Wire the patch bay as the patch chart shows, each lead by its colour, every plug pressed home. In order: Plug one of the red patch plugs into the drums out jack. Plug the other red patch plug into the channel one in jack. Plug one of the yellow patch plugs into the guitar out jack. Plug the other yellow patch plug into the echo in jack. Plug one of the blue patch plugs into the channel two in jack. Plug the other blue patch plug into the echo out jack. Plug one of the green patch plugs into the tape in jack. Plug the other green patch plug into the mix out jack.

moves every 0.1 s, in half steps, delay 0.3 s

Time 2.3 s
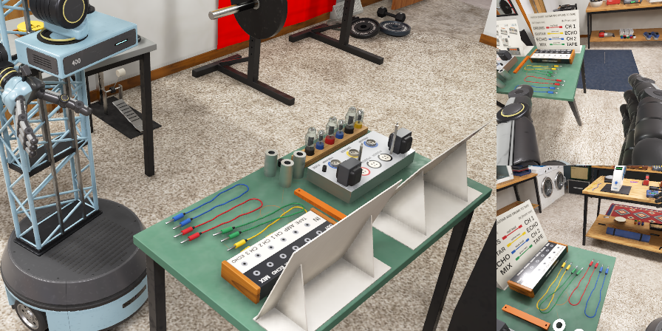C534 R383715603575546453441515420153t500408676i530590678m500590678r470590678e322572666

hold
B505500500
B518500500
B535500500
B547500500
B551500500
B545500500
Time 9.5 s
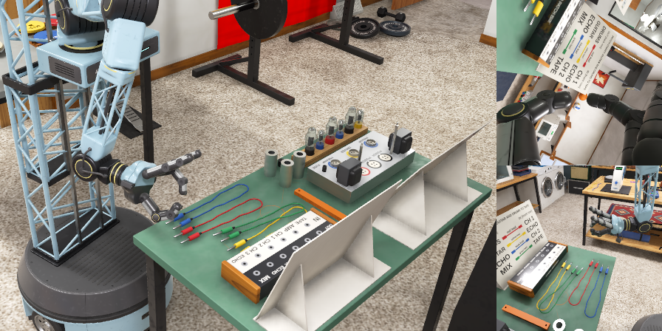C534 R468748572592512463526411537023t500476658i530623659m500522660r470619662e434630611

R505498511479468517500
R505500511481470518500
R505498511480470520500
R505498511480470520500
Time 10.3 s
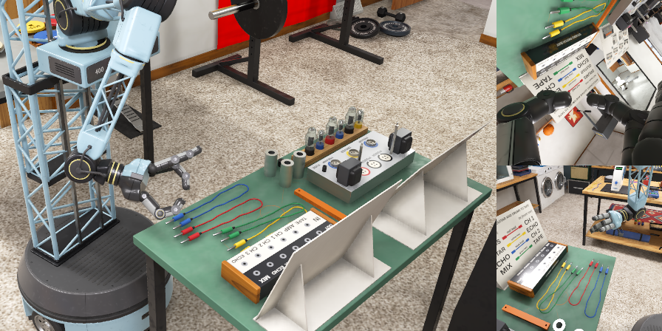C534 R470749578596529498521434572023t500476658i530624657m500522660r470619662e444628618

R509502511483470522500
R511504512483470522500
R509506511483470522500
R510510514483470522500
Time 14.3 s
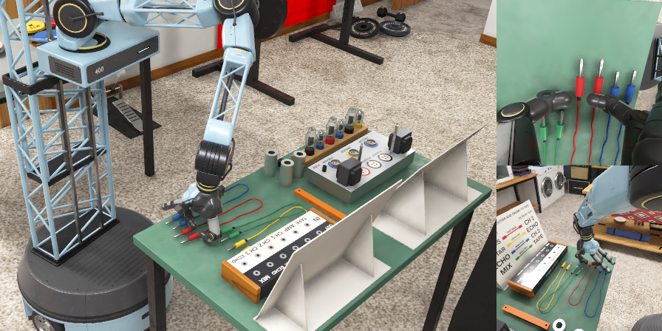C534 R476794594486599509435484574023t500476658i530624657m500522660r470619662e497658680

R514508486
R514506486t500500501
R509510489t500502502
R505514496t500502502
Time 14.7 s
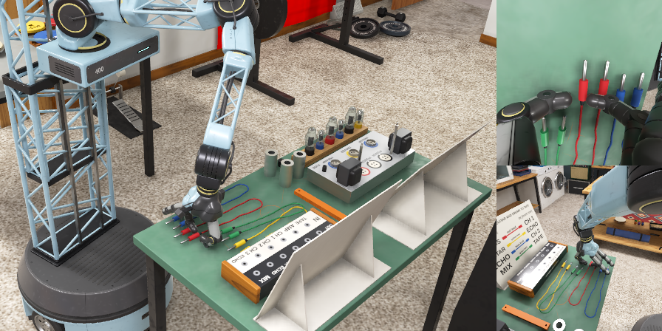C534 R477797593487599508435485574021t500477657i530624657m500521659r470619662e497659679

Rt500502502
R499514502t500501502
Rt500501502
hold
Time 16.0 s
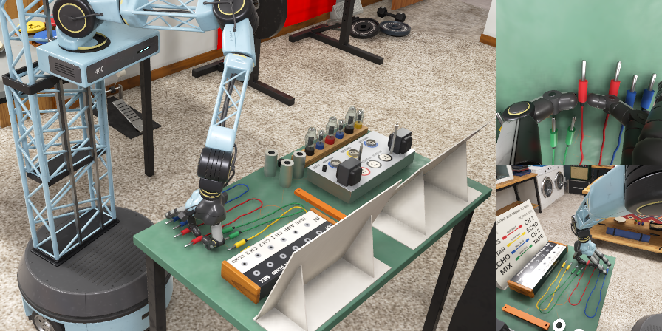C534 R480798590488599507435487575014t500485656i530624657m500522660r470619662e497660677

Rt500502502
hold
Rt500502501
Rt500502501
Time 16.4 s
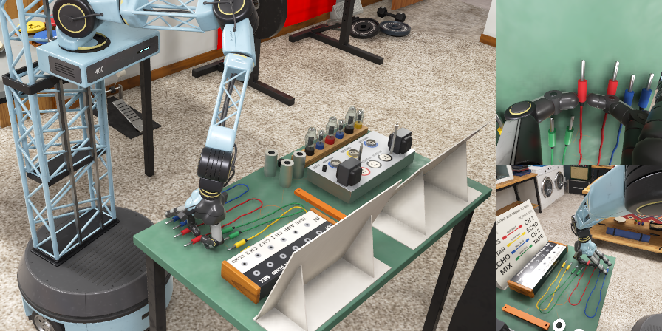C534 R479798590488599507435486575012t500487656i530624657m500522660r470619662e497660677

Rt500499500m500495498r500505495
R499498502t500505496i500495504m500484492r500503498
R500492500t500511492i500493506m500475485r500499501
R501484498t500514490i500492506m500475484r500495504
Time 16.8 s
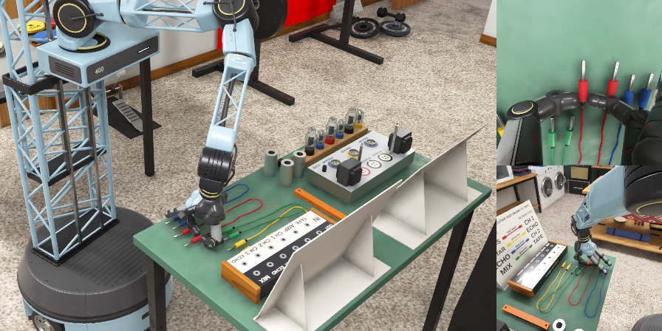C534 R479798590487599507435486575010t500489657i530624657m500522660r470619662e497660677

R501476498t500515490i500492506m500476486r500492506
R506462499502502497500i500492506r500492506
R514448500503506492500t500515490i500492505r500494504e493460503
R529438500504512483500i500492505r500493504e488444497
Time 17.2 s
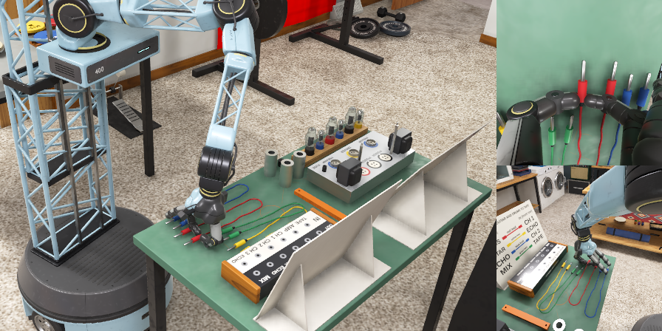C534 R479796590487599508435486574006t500489656i530618662m500517658r470618663e497659678

R545438501505518474500i500492505r500494504
R559444498504522469500i500492505r500493504
R567454497505522467500i500492505r500493504
R572460497505522467500i500491504r500496502
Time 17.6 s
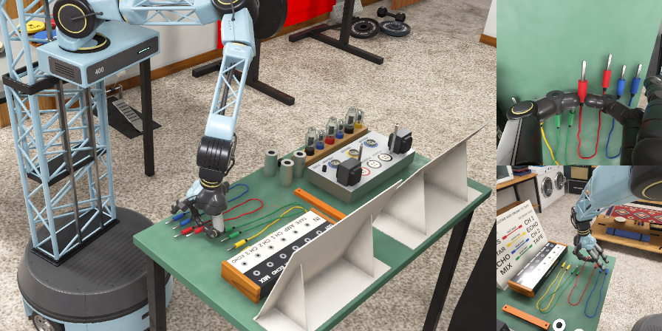C534 R482787591493599509437488577005t500489656i530609669m500517658r470609669e496652678

R575464499506522466500r500496502
R576468498506524466500
R576472498506524466500i500498501r500497501
R579474497506522466500
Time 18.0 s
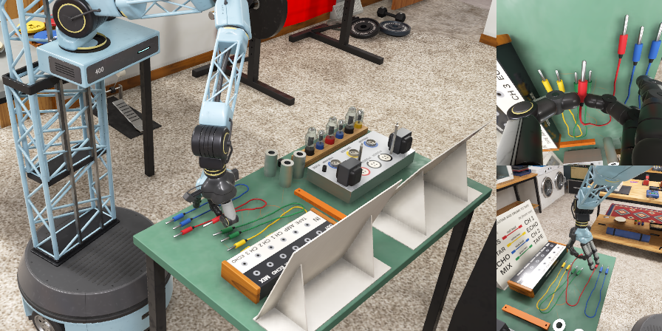C534 R494778590513598512446497584005t500489656i530601674m500518658r470602673e491639674

R579476497504522464500r500497501e485480483
R580480498503522466500r500496501
R582484499505522467500
R583484498506522466500
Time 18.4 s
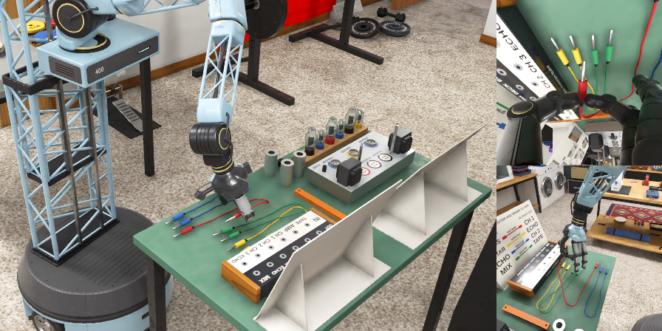C534 R512771590539591511463504593005t500489656i530595676m500518658r470598675e487632670

R582486496504524464500
R582488499504524464500
R582490499503524466500
R582492496503522466500
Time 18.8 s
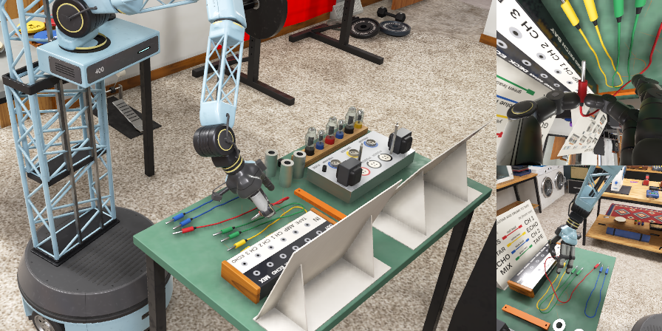C534 R528767590560580507479507597005t500489656i530594676m500518658r470594676e485630667

R583494495503522466500
R584496496504522464500e512534496
R584498496504524464500
R577506496504522469500
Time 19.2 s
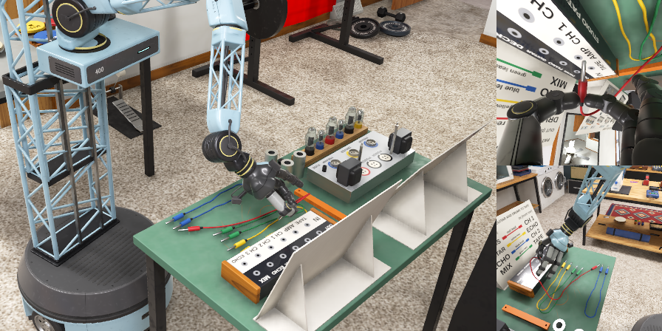C534 R545764589576565498497507600005t500489656i530594676m500518658r470594676e485631665

R568508495502520472500t500515489m500476487
R544508495501514481500t500515490m500474484
R520504499
hold
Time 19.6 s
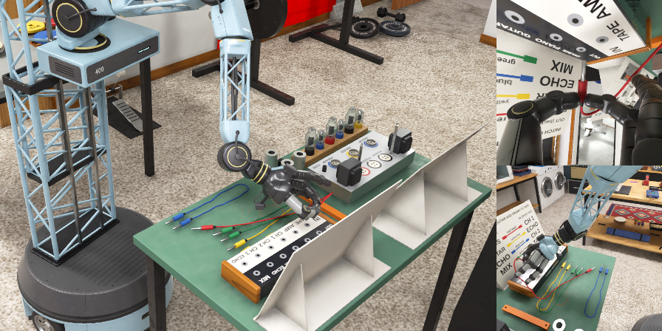C534 R562763588588547487513502599005t500489656i530594676m500518658r470594676e487638664

R499500502501500498500
hold
hold
hold
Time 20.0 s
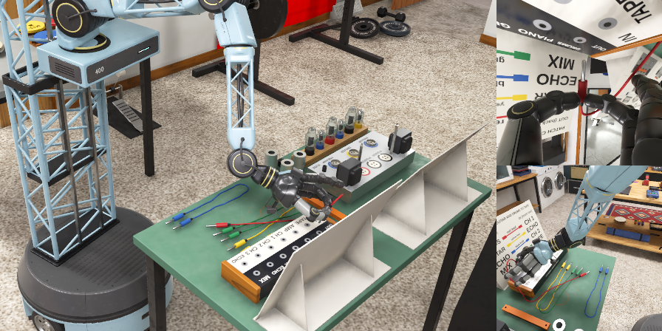C534 R568764587590539482519500598005t500489657i530594676m500517659r470594676e488642664

hold
hold
hold
hold
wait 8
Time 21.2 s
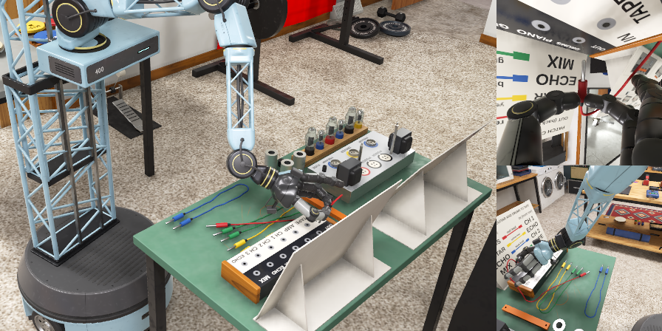C534 R568764588590539482519500598005t500489657i530594676m500517659r470594676e488642664

hold
R496504495501500488500
R492508490503500478500
R489514483503500471500
R491510484502500472500
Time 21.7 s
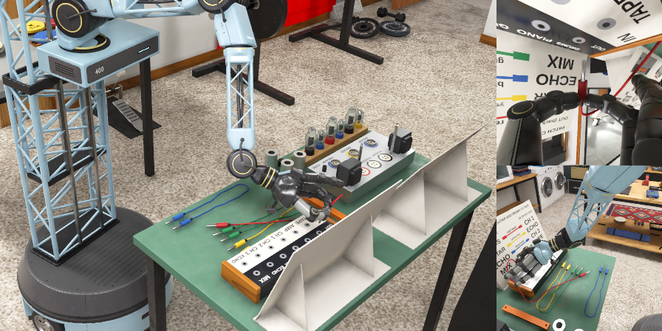C534 R568764588590539482519500598005t500489657i530594676m500517659r470594676e488642664

R493516493501500481500
R495522497501500491500
R497520501
R497518501
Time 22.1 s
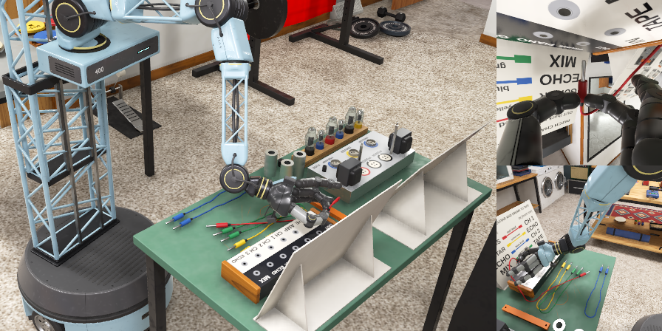C534 R567765585595524483519495598005t500489657i530594676m500517659r470594676e487650656

R499512502
R497512501
R498510499
R498510499
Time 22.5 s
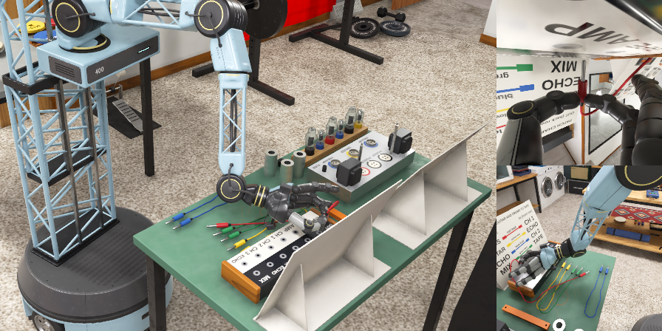C534 R566769585596521483519494598005t500489657i530594676m500517659r470594676e487655654

hold
hold
hold
R490504508508500498500
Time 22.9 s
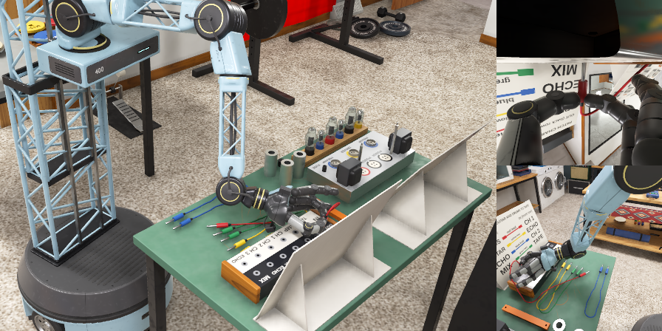C534 R566771585596521483519494598005t500489657i530594676m500517659r470594676e487657654

R481508514518500498500
R482514512519500496500
R492520509516500498500
R496528507t500518488m500474484
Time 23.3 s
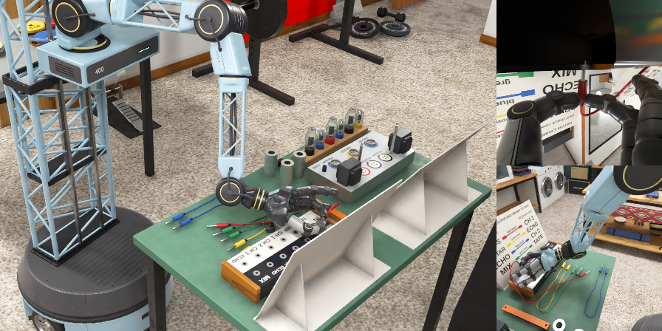C534 R565771585596520483519492598005t500489657i530594676m500517659r470594676e487657653

R498530506
R498526506502498504500
R498528506504498508500
R498528506504498508500
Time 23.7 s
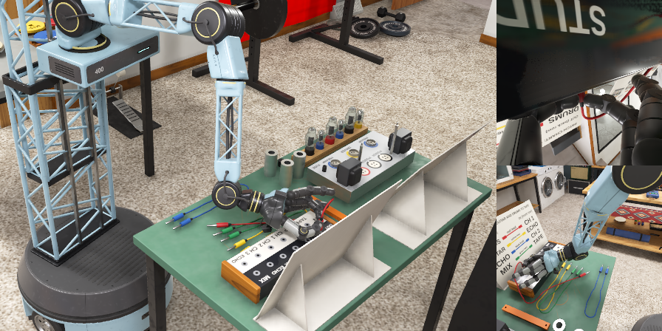C534 R563774586597520485519482597006t500488658i530594676m500517659r470594676e485659650

R497522505504498508500
R497518505
hold
hold
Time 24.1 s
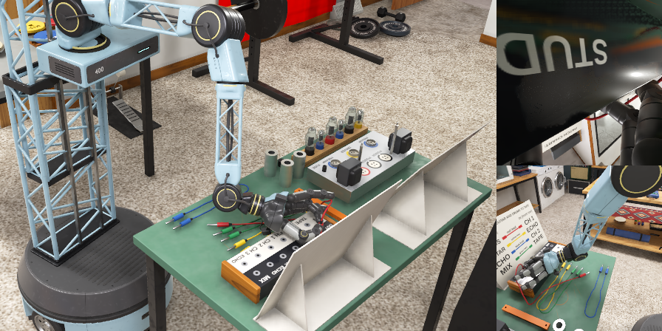C534 R564777586596523486519482597006t500488659i530594676m500517659r470594676e486660650

R498508503t500516489i500503499m500476486r500503499
R500502500t500505494i500514493m500487493r500512494
R500500500t500493498i500521488m500500499r500522488
Rt500488499i500516490m500505501r500521487
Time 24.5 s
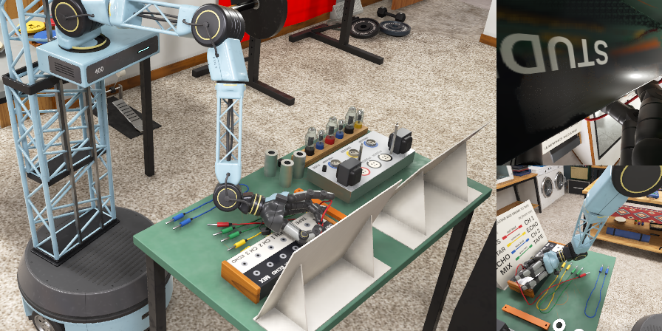C534 R563777586596524486518482597006t500488659i530594676m500517659r470594676e486660650

Rt500488500i500516489m500506502r500516489
R498498499501500503500i500513490m500506502r500512491
R486490500496496514500t500497500
R472482503490490527500m500501500
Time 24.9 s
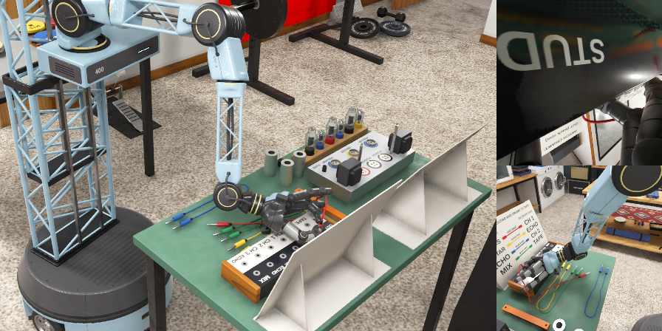C534 R563778586596525487518481596011t500483657i530612667m500517658r470613666e486659651

R462472499487488534500m500499500
R460470495487488537500
R458466487487488537500
R457464481487488537500
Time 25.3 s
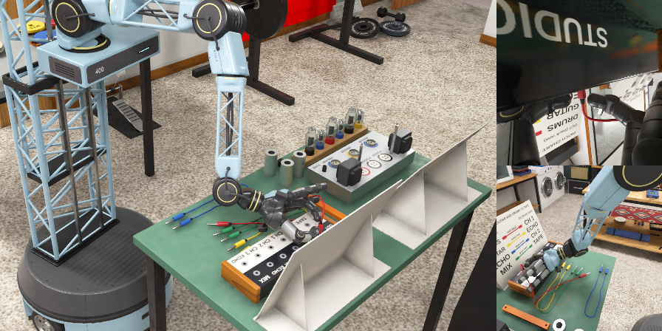C534 R561776586594533488517486598024t500475657i530624657m500523660r470624657e486654653

R457462471487488537500
R457460464487488537500
R455458456489488538500
R452458454489490538500t500498500m500502500
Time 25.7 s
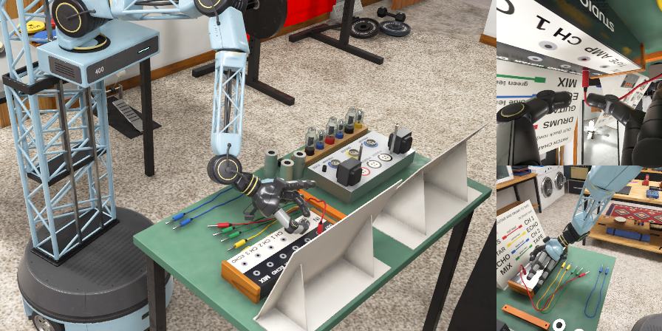C534 R552770584584554492510499599023t500476657i530625657m500522660r470625657e486642660

R443466477495492537500t500495500m500506500e499466531
R433482513499494538500t500491500m500509500
R430496547503496538500t500489501m500511500
R434502564505498539500t500488505m500512505
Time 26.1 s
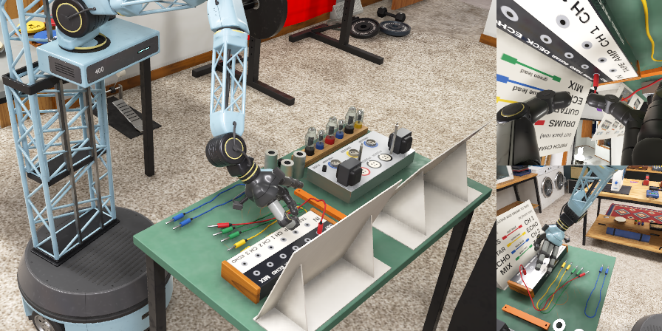C534 R543763576569572493501509600023t500476657i530625657m500522660r470625657e485633663

R436510571505498539500t500488510m500512510
R439514574505496539500t500489514m500512515
R440520576507496540500t500491514m500509513e527510578
R442522577506496542500
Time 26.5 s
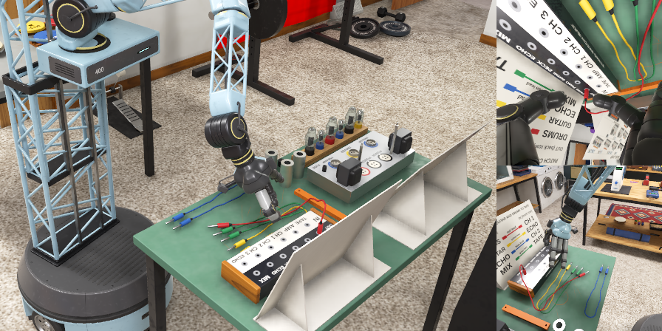C534 R529761582550587495496508600045t500465659i530625657m500533661r470625657e486626673

R444528578506496542500
R446530577504496541500
R447536573505496539500
R455542568506496538500
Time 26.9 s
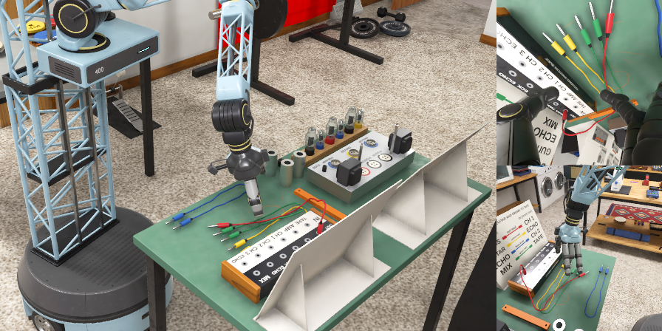C534 R517764595529596499492504600069t500454673i530625657m500546676r470625657e490626688

R466546552506496535500t500499499
R477548535503498528500
R488532518502498518500t500499500
R494514508
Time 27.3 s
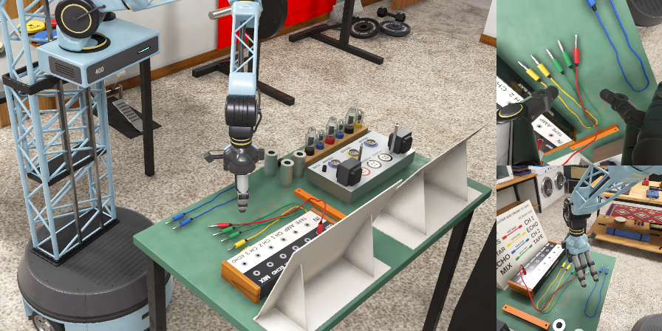C534 R505771611501600502488498599071t500452676i530625657m500547678r470625657e495633702

hold
hold
hold
hold
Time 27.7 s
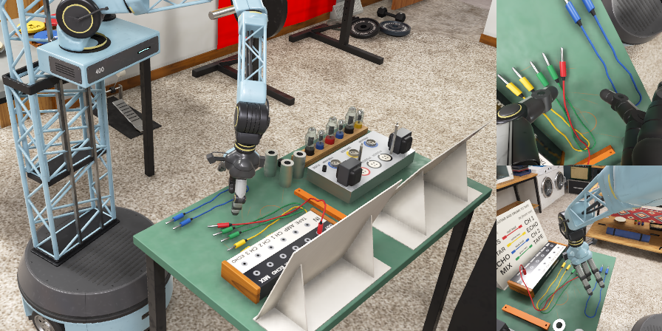C534 R501778616487599503487495599072t500451676i530625657m500547678r470625657e498642707

R482512495500498500500
R464524493500496500500
R459538492500494500500
R470544495500492500500
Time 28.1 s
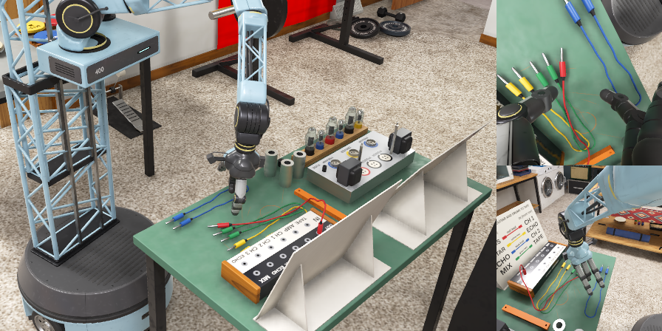C534 R501778616487599503487495599072t500451676i530625657m500547678r470625657e498642707

R482544498
R492536497500496500500
R492528497
R487526498
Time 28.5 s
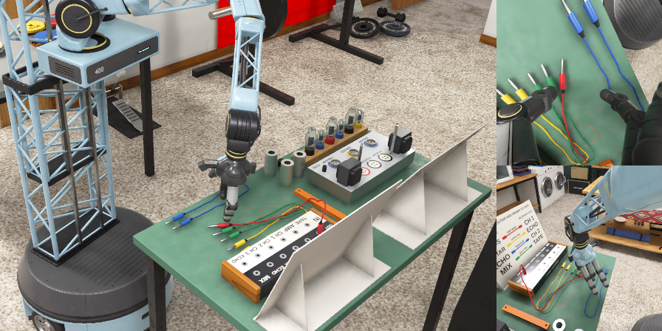C534 R495784615487599503483495598072t500451676i530625657m500546678r470625657e499644703

R484524499
R485516497t500501497m500498497
R497510505t500502500m500496500r500499500
R507512514t500506499i500497502m500490499r500497503
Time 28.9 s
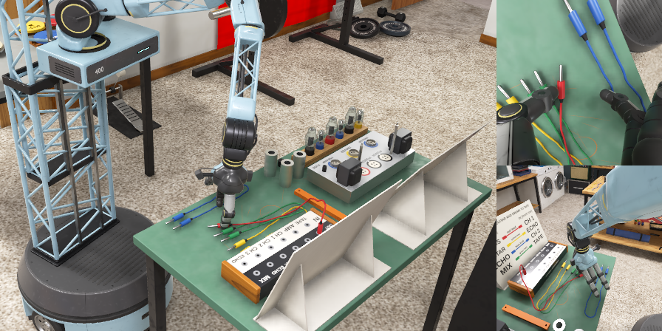C534 R493791614487599503482495598072t500452676i530625657m500546678r470625657e499648701

R517512521t500508499i500496504m500490498r500494505
R521516523503498499500t500509499i500495504m500490498r500493506
R519518522t500509499i500493506m500494498r500495504
R514520519t500508498m500495498r500499500
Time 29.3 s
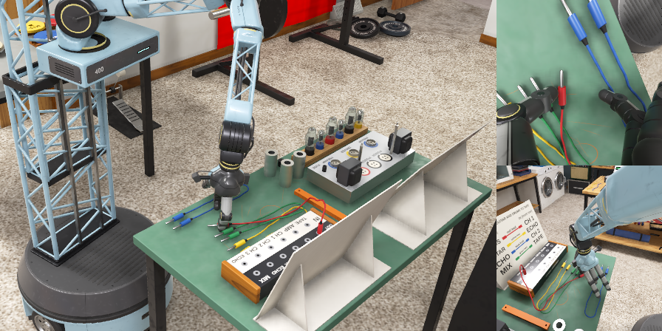C534 R491792614487599502482496598068t500452675i530624658m500543677r470623658e499649701

R509522516t500508498i500494504m500495498
R506524513t500509498i500497502m500495498r500502498
R502526511t500509498i500498501m500496498
R502526511t500510498i500496503m500496498
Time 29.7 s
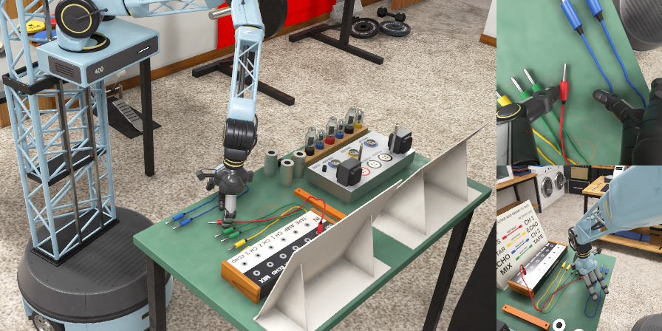C534 R494793617488599499482498598054t500456673i530617664m500533674r470614666e500649704

R502526511t500511498m500496498
R503526514t500511497m500496497
Rt500511497m500496497
Rt500512497m500496497r500505496
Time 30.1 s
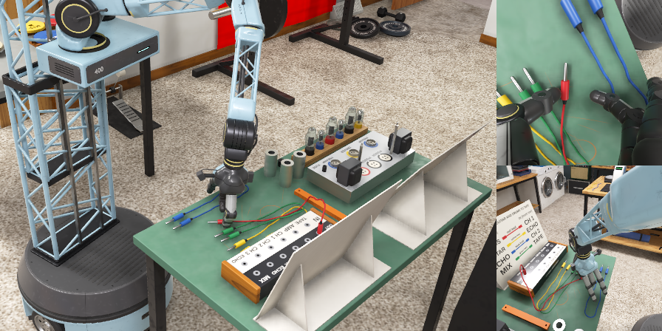C534 R495794617488599498483500598047t500457671i530613666m500527672r470610669e500649705

Rt500510497m500496497
Rt500511497i500499500m500493494r500505497
Rt500518490m500485483
Rt500518485i500498501m500486484r500504497
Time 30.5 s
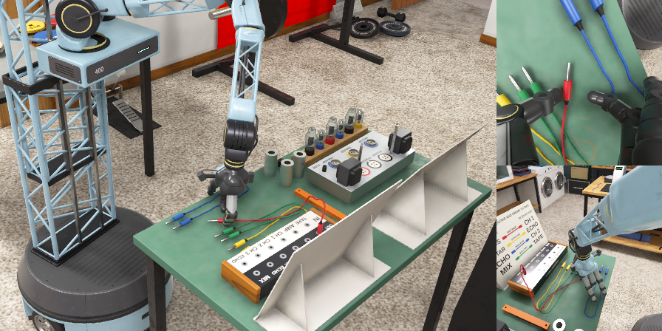C534 R495794617489599498482500598037t500462668i530610669m500523668r470610669e500649705

R498512503t500513488i500497502m500491489r500501499
Rt500506495i500496502m500499499r500497502
Rt500501503i500516489m500510509r500511490
Rt500497504i500516489m500515510r500512489
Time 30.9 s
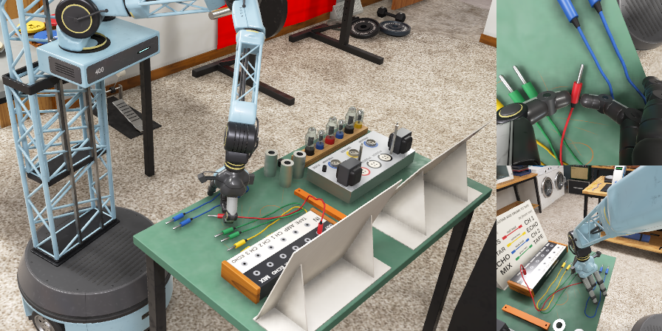C534 R495797619488599501481496598008t500478658i530608669m500509654r470615665e500651704

R500502500t500496504i500515488m500517510
Rt500496502i500507494m500507503r500504497
Rt500498500m500500499
Rm500498498r500498502
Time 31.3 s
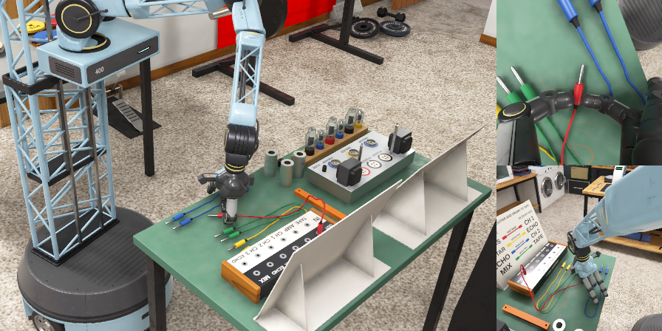C534 R495797619487599503481495598014t500480657i530618663m500517659r470621659e500651703

Ri500502498m500498498
Rr500499501
R500500500500502500500
R502500501501510496500
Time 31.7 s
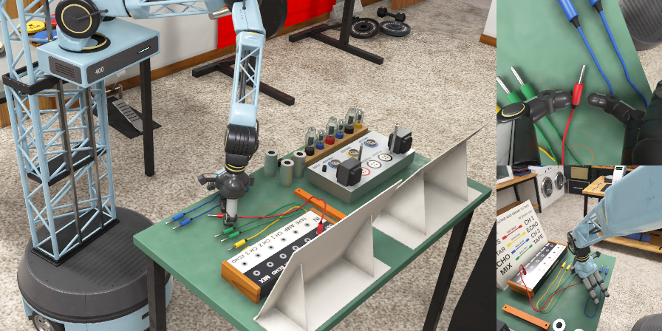C534 R495797619487599503481495598023t500477658i530624658m500523661r470626656e500651703

R504500501503518492500
R506500502502522489500
R508502503502522489500t500501500m500498500
R505506503t500505500m500495500
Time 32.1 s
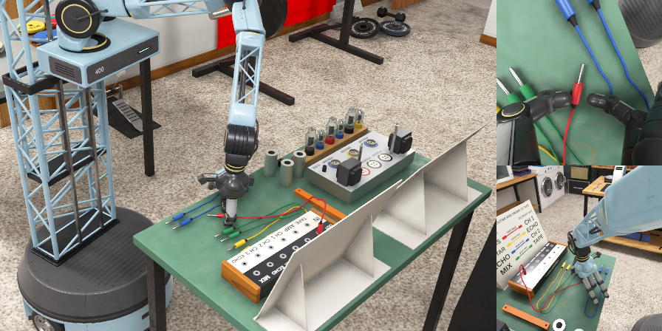C534 R495797619489599503485495599023t500476658i530624657m500522660r470625657e500651702

R503510499501506496500
R500512500m500495500
Rm500495500
Rt500502501m500495500
